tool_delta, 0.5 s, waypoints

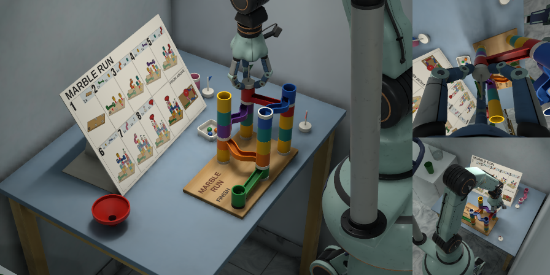R 99 1007 1404, 1 100 2, 13 2 -99, 28, tips 0 -22 144, 19 11 144, -19 11 144. Base. Camera 1202, -1 65 76, 100 1 0

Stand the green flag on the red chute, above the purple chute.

R500500505500500500487t500499500i501500500m499500500 B500500500
